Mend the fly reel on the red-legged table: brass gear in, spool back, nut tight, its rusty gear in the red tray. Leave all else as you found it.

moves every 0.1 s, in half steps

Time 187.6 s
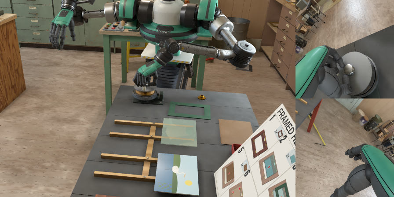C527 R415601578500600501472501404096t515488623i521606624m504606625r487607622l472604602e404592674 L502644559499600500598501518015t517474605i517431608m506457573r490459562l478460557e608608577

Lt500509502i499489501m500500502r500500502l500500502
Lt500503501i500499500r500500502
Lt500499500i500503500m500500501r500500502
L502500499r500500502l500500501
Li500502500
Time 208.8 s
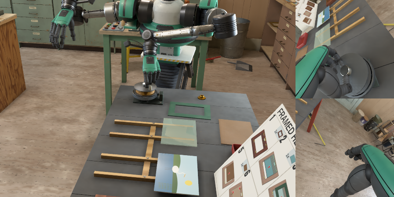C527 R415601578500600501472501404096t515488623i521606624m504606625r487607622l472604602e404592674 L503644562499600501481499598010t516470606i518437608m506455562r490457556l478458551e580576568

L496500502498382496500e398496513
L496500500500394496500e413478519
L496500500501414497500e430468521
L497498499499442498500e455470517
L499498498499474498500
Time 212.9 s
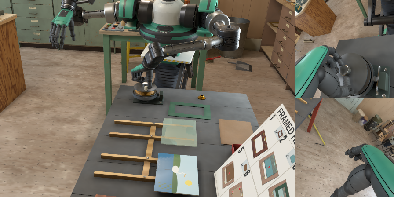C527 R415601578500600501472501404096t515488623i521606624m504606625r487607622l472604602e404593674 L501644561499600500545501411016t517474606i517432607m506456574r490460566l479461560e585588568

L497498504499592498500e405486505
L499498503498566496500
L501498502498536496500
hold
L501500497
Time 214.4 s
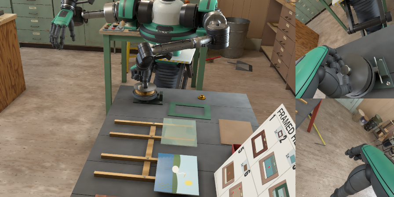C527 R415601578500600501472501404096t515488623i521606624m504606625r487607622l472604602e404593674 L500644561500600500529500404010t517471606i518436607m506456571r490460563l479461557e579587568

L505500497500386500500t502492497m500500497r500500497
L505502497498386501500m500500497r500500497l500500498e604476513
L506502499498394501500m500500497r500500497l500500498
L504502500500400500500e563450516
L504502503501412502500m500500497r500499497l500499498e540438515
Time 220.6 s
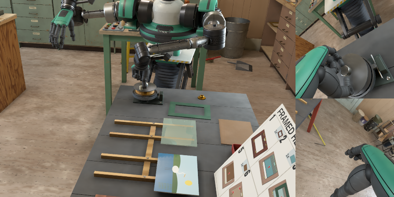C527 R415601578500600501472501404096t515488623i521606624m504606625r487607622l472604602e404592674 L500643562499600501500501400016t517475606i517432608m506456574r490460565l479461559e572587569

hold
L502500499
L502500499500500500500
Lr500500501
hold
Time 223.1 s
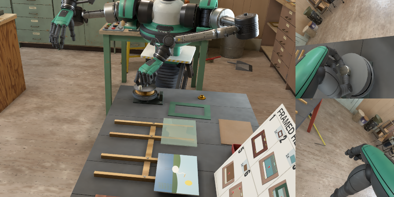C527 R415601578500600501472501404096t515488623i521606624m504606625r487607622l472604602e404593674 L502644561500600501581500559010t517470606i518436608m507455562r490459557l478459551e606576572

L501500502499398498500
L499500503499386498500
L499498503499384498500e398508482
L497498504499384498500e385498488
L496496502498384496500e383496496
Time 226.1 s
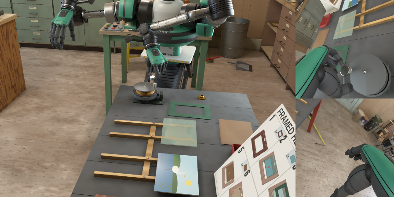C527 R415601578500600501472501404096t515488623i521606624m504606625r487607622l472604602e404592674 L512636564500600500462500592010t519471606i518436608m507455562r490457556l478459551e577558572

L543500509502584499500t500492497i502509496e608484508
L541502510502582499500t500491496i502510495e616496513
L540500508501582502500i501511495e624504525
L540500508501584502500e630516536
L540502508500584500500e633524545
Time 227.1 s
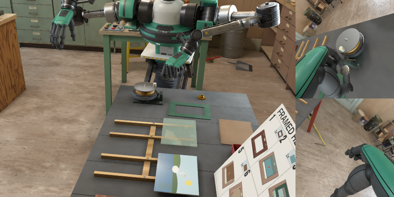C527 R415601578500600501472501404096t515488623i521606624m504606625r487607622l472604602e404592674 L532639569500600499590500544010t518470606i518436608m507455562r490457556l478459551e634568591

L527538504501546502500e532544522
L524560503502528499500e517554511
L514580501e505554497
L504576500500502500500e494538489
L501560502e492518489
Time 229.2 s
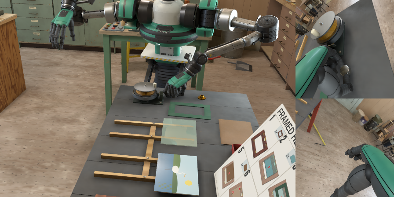C527 R415601578500600501472501404096t515488623i521606624m504606625r487607622l472604602e404593674 L536662569500600500596500528010t518470606i518436608m507455562r490457556l478459551e637583592

hold
Lt500494498i502508496
Lt500498499i501503499
Lt500501500i500499500
Lt500502500i499499500
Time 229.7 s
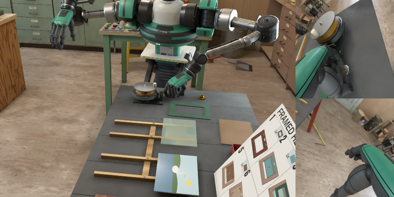C527 R415601578500600501472501404096t515488623i521606624m504606625r487607622l472604602e404593674 L536662569500600500596500528011t518471606i518435609m507455562r490457556l478459551e637583592

Lt500503500i500499500
Lt500503500i500498500
Lt499506500i499493499m500501502r500501502l500501501
Li499494499m500501507r500502504l500501503
Lt499503500m500502507r500502507l501502506
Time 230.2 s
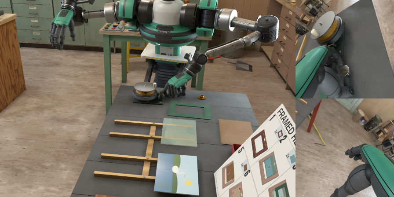C527 R415601578500600501472501404096t515488623i521606624m504606625r487607622l472604602e404593674 L536662569500600500596500528020t518477606i517429608m507456565r490458558l478459552e637583592

Lt499500500m500501507
L500496500m500500505l500500503
L500478500m500499504r500500502l500500503
L500458500i500501500r500500502l500500502
L502444499r500500502
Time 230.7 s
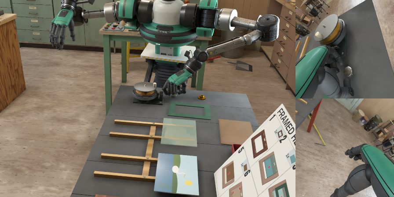C527 R415601578500600501472501404096t515488623i521606624m504606625r487607622l472604602e404593674 L536657569500600500596500528021t517478606i517428608m507456574r490460564l479461558e638582593

L508438494500496500500r500500502l500500501
L523436479500480500500
L536434465500462500500
L547432452500448500500
L553436450502446499500
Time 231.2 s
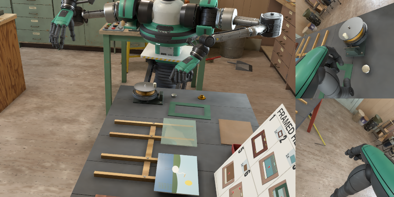C527 R415601578500600501472501404096t515488623i521606624m504606625r487607622l472604602e404593674 L543640562500600500586501551020t517478606i517429608m507456574r490460566l478461559e644580602

L544450459502456499500
L528468472499470498500
L513484486499486498500
hold
hold
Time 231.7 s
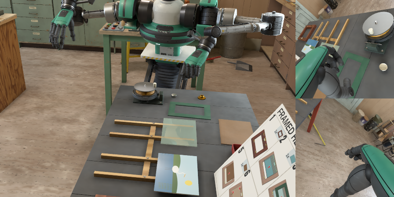C527 R415601578500600501472501404096t515488623i521606624m504606625r487607622l472604602e404593674 L550632556500600500572500570020t517478606i517429608m507456574r490460566l478461559e646580606

hold
R502500499
R508500498498500496500
R519500492496502488500
R530500489491502480500e500500504 L500500500
R543500484490502472500e499496507
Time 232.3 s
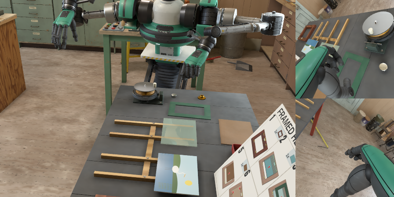C527 R419601576508600498471500404096t515488623i521606624m504606625r487607622l472604602e404593674 L550632556500600500572500570020t517478606i517429608m507456574r490460566l478461559e646580606

R556498482488504464500e500496509
R570494479487508455500e500500504
R579488479487510446500e500500509
R586482479489510436500e500500509
R592470481491514423500e500498509
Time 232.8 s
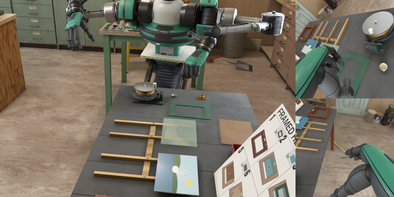C527 R440598570549586485465504407096t515488623i521606624m504606625r487607622l472604602e404593675 L550632556500600500572500570020t517478606i517429608m507456574r490460566l478461559e646580606

R595460486497516413500e499498512
R591448488503518403500e499496512
R582436488509520393500e500496513
R567430490516522385500e501498515
R545424487526524378500e500496513
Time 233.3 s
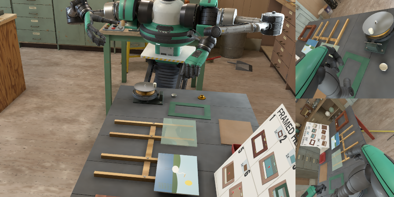C527 R464581566595516473468542415096t515488623i521606624m504606625r487607622l472604602e404592678 L550632556500600500572500570020t517478606i517429608m507456574r490460566l478461559e646580606

R521426484534524371500
R496434480541524368500
R471448475547524362500
R448470471551526357500
R431498468553526357500
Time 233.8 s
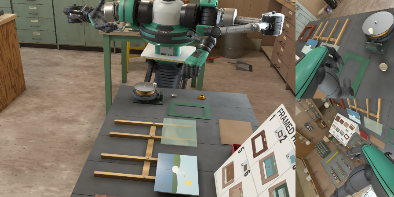C527 R459563559546434440532575442096t515488623i521606624m504606625r487607622l472604602e404592681 L550632556500600500572500570020t517478606i517429608m507456574r490460566l478461559e646580605

R421528470555528356500
R413556472553530352500e500498504
R415578477549534349500e502514495
R429590477543536351500e503538476
R461594473539534355500e508558451
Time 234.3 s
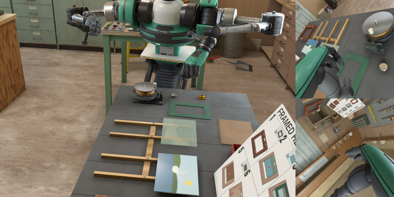C527 R434580551448479417583508445096t515488623i521606624m504606625r487607622l472604602e404595680 L550632556500600500572500570020t517478606i517429608m507456574r490460566l478461559e646580606

R505594466537528365500e512566428
R552588466541520381500e519562411
R592582472545512397500e524552404
R621570486548506411500e528536404
R634560501552500427500e532522406
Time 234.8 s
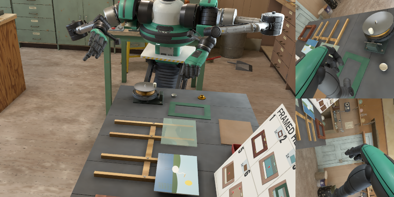C527 R450608544459568439549460423096t515488623i521606624m504606625r487607622l472604602e410609657 L550632556500600500572500570020t517478606i517429608m507456574r490460566l478461559e646580605

R638548517552496441500e535512412
R634538531553494454500e536504418
R624526541550494467500e535496425
R608516547544492477500e535492434
R593512548539492484500e531490443
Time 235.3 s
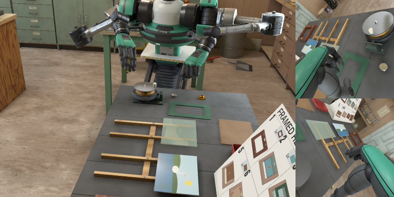C527 R485618554494597478540483410096t515488623i521606624m504606625r487607622l472604602e419610636 L550632556500600500572500570020t517478606i517429608m507456574r490460566l478461559e646580605

R574508547534492491500e528488451
R557504540529494496500e525488462
R542500532521496498500e519490472
R527500524515496499500e513492482
R514500513
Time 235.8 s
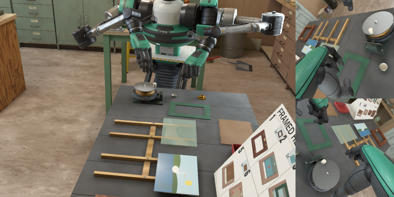C527 R500620565498600502545503410096t515488623i521606624m504606625r487607622l472604602e425607627 L550632556500600500572500570020t517478606i517429608m507456574r490460566l478461559e646580605

hold
hold
R500502500
R500514500
R500528500
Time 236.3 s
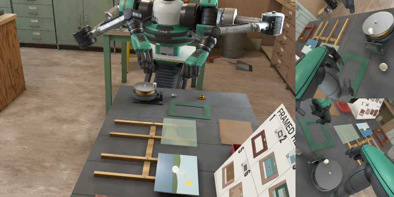C527 R501622566499600503545503411096t515488623i521606624m504606625r487607622l472604602e425608627 L550632556500600500572500570020t517478606i517429608m507456574r490460566l478461559e646580606

R500544500
R500552500
R498546501
R498532501
R500516500
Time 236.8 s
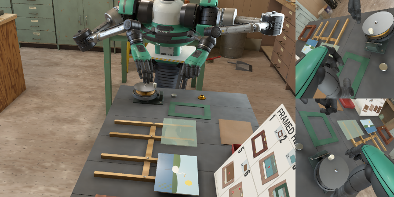C527 R501633566498600503545503411096t515488623i521606624m504606625r487607622l472604602e424613631 L550632556500600500572500570020t517478606i517429608m507456574r490460566l478461559e646580606

hold
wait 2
Rt500499500i500502500
Rt500493497i500508496m500504498r500502499
Rt500485492i500517490m500513492r500509495l500505497
Rt499480487i500521485m500515490r500515491l499512491
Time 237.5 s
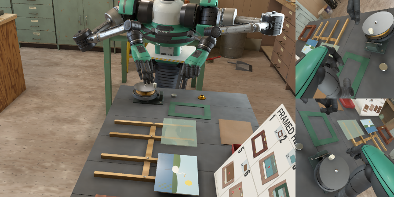C527 R501633566499600503545503411096t515477618i521615620m504615620r487612619l472607601e424613631 L550632556500600500572500570020t517478606i517429608m507456574r490460566l478461559e646580606

Rt499483486i500519486m500515488r500516489l499515488
Rt500490491i500513489m500513490r500515488l498514486
Rt500495494i500504495r500509492
Rr500505495l498506493
Rr500502498l499504495
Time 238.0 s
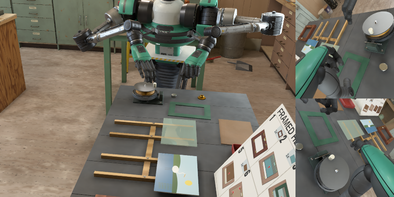C527 R501633566499600503545503411096t515464606i521630607m504630609r487630605l470622587e424613631 L550632556500600500572500570020t517478606i517429608m507456574r490460566l478461559e646580606

Rl499504495 Lt500501501i500498502m500500501
Lt501505509i500492511m499499512
Lt502517516i501479517m498489533
Lt499528515i503472513m499459546
Rl500501499 Lt500527507i507477504m501445535
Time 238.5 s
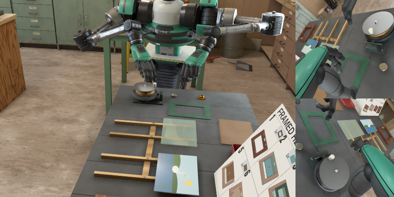C527 R501633566499600503545503411096t515464606i521630607m504630609r487631604l470624584e424613631 L550632556500600500572500570069t517500624i518401625m505432618r490460566l478461559e646580606

Lt498516501m502452516
Lt498508499i504496499m501473503
hold
hold
hold
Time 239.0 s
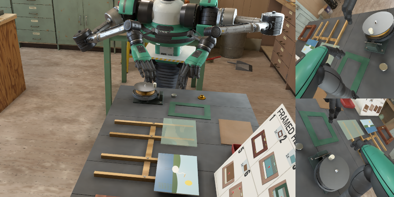C527 R501633566499600503545503411096t515464606i521630607m504630609r487631604l469625583e424613631 L550632556500600500572500570096t515512623i524394624m506394626r490460566l478461559e646580606

R500514504t500505505i500495504m500495504r500495504l501496505 Lt500495501i500509501m500505499
R499530507 Lt500490501i500515501m500511499
R499536507502500499500i500495504m500495504r500495504l501495505 Lt500485501i500514501m500511500
R500536504t500502503i500496504m500495504r500496504l501496504 Lt500487500i500512500m500513500
R499536503t500502502i500496503r500496503 Lt500488500i500512500m500512500
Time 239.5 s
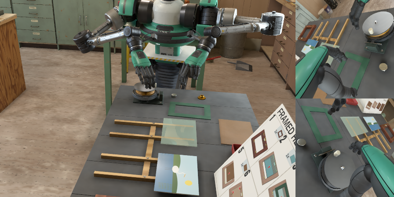C527 R501641567499600504545504411096t515469612i521623613m504623614r487624610l471619590e424616634 L550632556500600500572500570070t515496624i524413626m506409625r490460566l478461559e646580606

R501534502t500503502 Lt500487500i500511500m500512500
R500530500t500501500r500499501 Lt500486500i500512500m500512500
R500526500t500505503i500497502m500498501 Lt500488500i500512500m500512500
R500514500t500501501i500502499m501500500 Lt500490500i500511500m500512500
Rt500504503i500499501m500498501 Lt500491500i500506500m500510500
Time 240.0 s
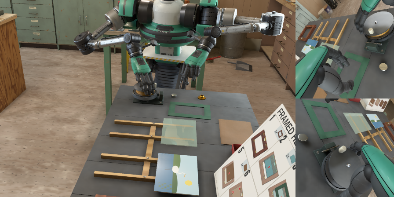C527 R501647567499600504545504411096t515473614i521621614m504621616r487622612l471618591e424619636 L550632556500600500572500570033t515478624i524432626m506428625r490460566l478461559e646580606

R501500502t500498499i500501500m500501500 Lt500498500m500505500
Rt500499499 Lt500497500m500503500
Rt502497499 Lt500497499i500503499m500502499
Rt503506505 Lt500499500i500501500m500501500
Rt504512507 Lt500496499i500502499m500502499
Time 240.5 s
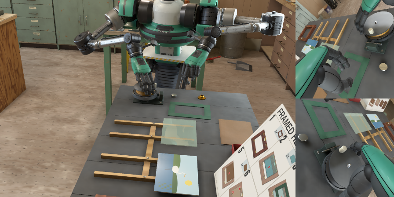C527 R501647567499600503545504411096t517475617i521621615m504622616r487622612l471618591e424619636 L550632556500600500572500570025t515473624i524434625m506433625r490460566l478461559e646580606

Rt504511506 Lt501489498i499505499m500505499r500500497l501500498
Rt497518506 Lt500500501i500499500m500500501r500501500l501500500
Rt495520506 Lr500500501
Rt495521505 Lt499506501l500500501
Rt499523503
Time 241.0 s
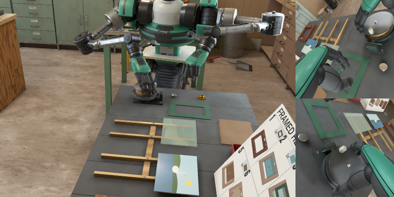C527 R501647567499600503545504411096t514503626i521621615m504622616r487622612l471618591e424619636 L550632556500600500572500570024t515473625i524434625m506434626r490460566l479461559e646580606

Rt499523502
Rt501522501
Rt505521500
Rt504522499
Rt502523499
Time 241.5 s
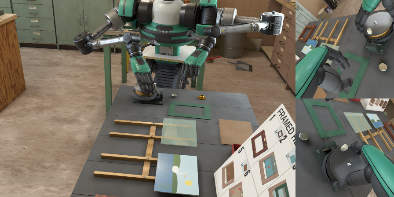C527 R500647568499600504545504411094t516514627i521623613m504623616r487622612l471618591e423619637 L550632556500600500572500570025t515473624i524434625m506433626r490460566l479461559e646580605

Rt498521499
R502498499t496521499
R501498502t495522498
R499498503t496520498i500496502m500497501
R500498504
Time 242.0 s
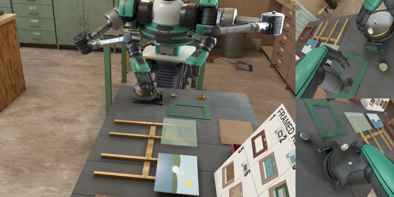C527 R500647569499600504545504411092t510518627i521626612m504626614r487622612l471618591e423619638 L550632556500600500572500570025t515473624i524434625m506433626r490460566l479461559e646580606

R499498503
hold
hold
hold
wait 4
R500484500
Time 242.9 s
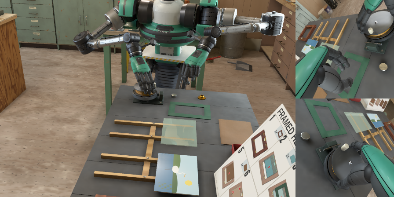C527 R500647569499600504545504411092t509519627i521626611m503626614r487623612l471618591e423619638 L550632556500600500572500570025t515473624i524434625m506433626r490460566l479461559e646580606

R501470502
R501462502
R500462500e497482486
R498462501
R498464501
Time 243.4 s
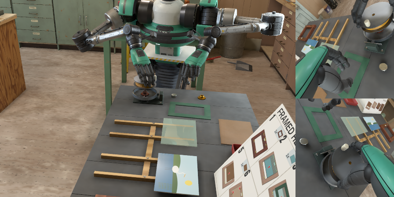C527 R500637569499600503545504411092t509519627i521626611m503626614r487623611l471618591e422615635 L550632556500600500572500570025t515473624i524434625m506433626r490460566l479461559e646580605

R500464500
R495464496
R483470484500498500500
R468478469500496500500 L497500499
R450488452500494500500 L481502503
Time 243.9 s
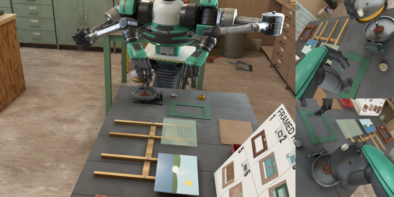C527 R495630564499600504547504412092t509519627i521626611m503626614r487623611l471618591e422612633 L550632556500600500572500570025t515473624i524434625m506433626r490460566l479461559e646580605

R433494438500492500500 L462502504500502500500
R425496431498492501500 L436504507498506501500e461472444
R425496431498492501500 L415506506498508501500
R428496432500492500500 L405506509498508501500
R432496436500492500500 L403508513499508503500
